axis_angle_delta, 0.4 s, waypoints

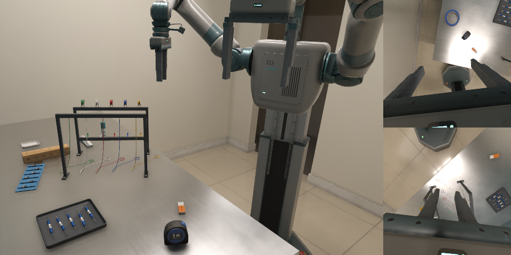R 397 -435 411, 0 1 -100, 95 32 0, 42. L 710 75 512, 0 0 -100, 0 -100 0, 128. Base. Camera 1335 289 617, -80 -49 -34, -53 85 3

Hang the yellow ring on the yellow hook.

right position: -1.9 -3.7 -7.2; rotation: 0.00 0.00 -1.00 29.6
left position: 0.0 0.0 0.0; rotation: 0.77 -0.64 0.01 0.1
base: 0.0 0.0 0.0
